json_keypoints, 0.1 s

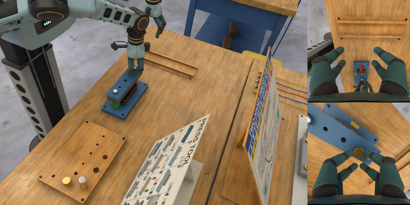R 433 57 136, 0 0 -100, -56 83 0, 21, tips 18 -18 131, 19 19 131, -19 10 128, -19 -10 128. L 398 263 191, 0 0 -100, 100 1 0, 66, tips 19 41 131, 19 -41 131, -19 -41 131, -19 41 131. Camera 791 -629 803, -24 62 -74, 90 43 7
{"right": {"points": [433.6, 56.6, 256.5, 444.9, 40.0, 136.4, 422.0, 73.9, 136.5], "thumb": [18.1, -18.5, 131.1], "index": [18.6, 18.6, 131.5], "middle": [-18.6, 10.3, 128.4], "ring": [-18.6, -10.2, 128.4]}, "left": {"points": [397.7, 263.1, 310.9, 440.8, 263.6, 190.9, 354.7, 262.9, 190.8], "thumb": [19.0, 41.3, 130.6], "index": [18.6, -41.0, 131.1], "middle": [-18.6, -41.1, 131.1], "ring": [-18.6, 41.2, 131.0]}}

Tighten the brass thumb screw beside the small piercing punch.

{"right": {"points": [437.2, 47.8, 255.9, 437.9, 34.9, 135.9, 436.3, 61.1, 135.9], "thumb": [18.1, -14.5, 130.1], "index": [18.6, 11.6, 129.5], "middle": [-18.6, 11.0, 127.9], "ring": [-18.6, -11.0, 127.9]}, "left": {"points": [397.4, 263.2, 311.0, 440.9, 263.6, 191.0, 354.1, 263.0, 190.9], "thumb": [19.0, 41.9, 130.6], "middle": [-18.6, -41.0, 131.2], "ring": [-18.6, 41.0, 131.0]}}
